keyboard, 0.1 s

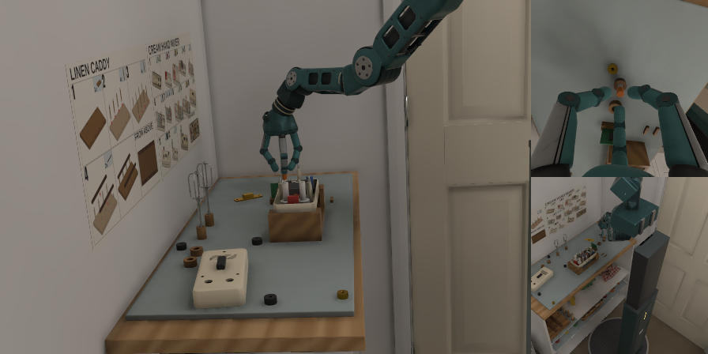R 13 451 1826, 0 100 0, 90 0 -45, 29, tips 0 -23 152, 20 11 153, -19 11 152. Base. Camera 527, -2 25 97, 100 8 0

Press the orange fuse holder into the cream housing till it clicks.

> d1 f6 x7 thumb 0 2 0 index -1 -2 0 middle 2 -1 0
